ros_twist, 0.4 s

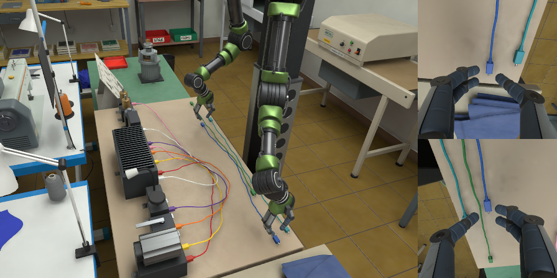R 179 -184 865, 1 -9 -100, 99 -11 2, 27, tips 0 -23 146, 12 21 147, -12 21 147. L 254 607 864, 3 8 -100, -99 10 -2, 27, tips 0 23 146, 12 -22 147, -12 -22 147. Base. Camera 822 1160 1768, -37 -73 -58, -90 43 4

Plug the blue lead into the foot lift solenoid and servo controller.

right_twist: {linear: {x: 0.006, y: 0.006, z: -0.083}, angular: {x: 0.02, y: -0.02, z: 0.12}}
right_gripper: {position: 0.025}
right_thumb: {thumb_x: 0.000, thumb_y: 0.007, thumb_z: 0.000}
right_index: {index_x: 0.000, index_y: -0.006, index_z: 0.000}
right_middle: {middle_x: 0.000, middle_y: -0.008, middle_z: 0.000}
left_twist: {linear: {x: -0.006, y: -0.002, z: -0.080}, angular: {x: 0.00, y: 0.00, z: 0.02}}
left_gripper: {position: 0.025}
left_thumb: {thumb_x: 0.000, thumb_y: -0.005, thumb_z: 0.000}
left_index: {index_x: 0.000, index_y: 0.005, index_z: 0.000}
left_middle: {middle_x: 0.000, middle_y: 0.006, middle_z: 0.000}
cmd_vel: {linear: {x: 0.000, y: 0.000}, angular: {z: 0.000}}
